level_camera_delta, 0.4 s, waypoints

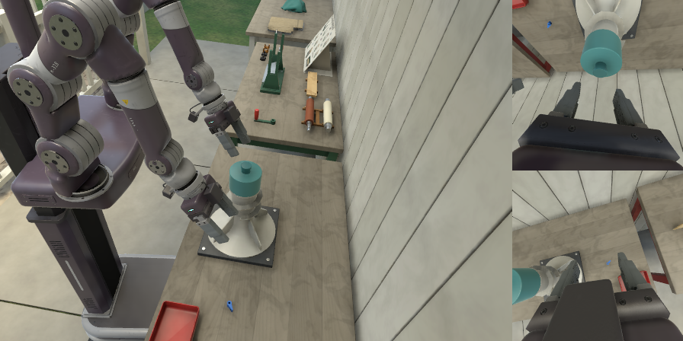R -23 626 493, 60 79 -13, -22 1 -98, 73. L -4 593 757, 53 81 -27, 46 0 89, 60. Base. Camera 988, 5 67 74, 100 -8 0

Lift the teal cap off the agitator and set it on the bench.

R500500500 L528570487500499500500
